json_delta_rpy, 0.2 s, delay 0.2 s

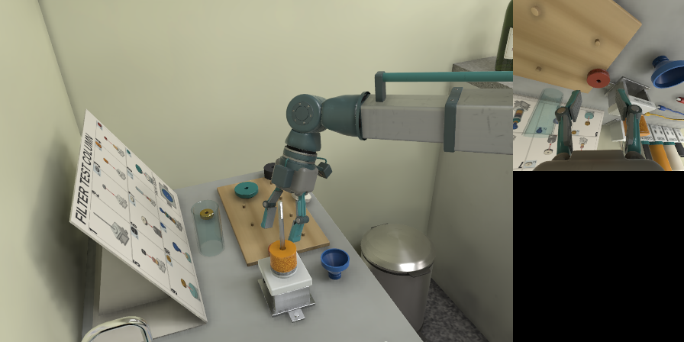R 485 567 66, -21 37 -91, -87 -49 0, 57. Camera -158 760 600, 84 -20 -51, -28 -96 -8

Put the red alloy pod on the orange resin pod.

{"arm": {"position": {"x": 0.2, "y": 1.4, "z": -6.1}, "rotation": {"roll": 0.0, "pitch": 0.0, "yaw": 5.9}, "grip": 0.67}}
